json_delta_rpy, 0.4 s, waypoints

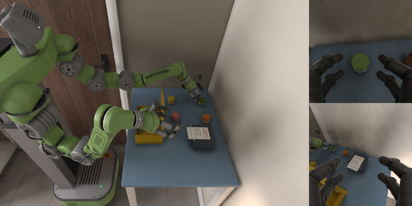R 600 -209 322, 80 37 -47, 42 -91 0, 70, tips 18 -43 147, 18 43 147, -18 43 147, -18 -43 147. L 839 211 73, 68 -9 -73, -13 -99 0, 65, tips 18 41 147, 18 -41 146, -18 -41 146, -18 41 146. Base. Camera 520 -649 852, 2 71 -70, 100 -1 2

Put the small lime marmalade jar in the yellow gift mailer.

{"right": {"position": {"x": 0.6, "y": 0.1, "z": -0.4}, "thumb": {"thumb_x": 0.0, "thumb_y": 0.2, "thumb_z": 0.0}, "index": {"index_x": 0.0, "index_y": 0.3, "index_z": 0.0}, "middle": {"middle_x": 0.0, "middle_y": 0.3, "middle_z": 0.0}, "ring": {"ring_x": 0.0, "ring_y": -0.3, "ring_z": 0.0}}, "left": {"position": {"x": 12.4, "y": -1.1, "z": -27.3}, "grip": 0.40, "thumb": {"thumb_x": 0.0, "thumb_y": -7.9, "thumb_z": 0.0}, "index": {"index_x": 0.0, "index_y": 7.8, "index_z": 0.0}, "middle": {"middle_x": 0.0, "middle_y": 7.8, "middle_z": 0.0}, "ring": {"ring_x": 0.0, "ring_y": -7.8, "ring_z": 0.0}}, "base": {"forward": 0.1, "left": 0.2, "turn_left": 0.0}}
